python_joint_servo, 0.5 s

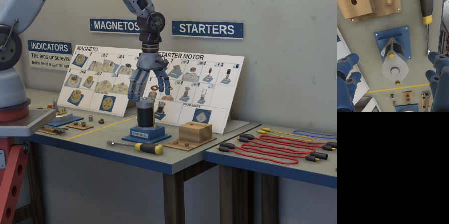R joints 42 39 105 10 37 170, 618 -351 170, 7 8 -99, -77 64 -1, 120, tips 19 -66 147, 18 69 147, -18 70 147, -18 -69 147. Torso joints 555. Base. Camera -1269 -725 573, 96 16 -24, 15 -99 -4
arm.servo_j([0.732, 0.684, 1.825, 0.175, 0.639, 2.959])
arm.gripper.move(0.120)
arm.move_thumb(0.019, -0.066, 0.147)
arm.move_index(0.018, 0.069, 0.147)
arm.move_middle(-0.018, 0.070, 0.147)
arm.move_ring(-0.018, -0.069, 0.147)
torso.move(0.555)
base.move(0.000, 0.000, 0.000)

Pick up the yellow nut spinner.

arm.servo_j([0.876, 0.663, 1.994, 0.141, 0.508, 2.681])
arm.gripper.move(0.089)
arm.move_thumb(0.019, -0.055, 0.147)
arm.move_index(0.018, 0.049, 0.147)
arm.move_middle(-0.018, 0.049, 0.147)
arm.move_ring(-0.018, -0.049, 0.147)
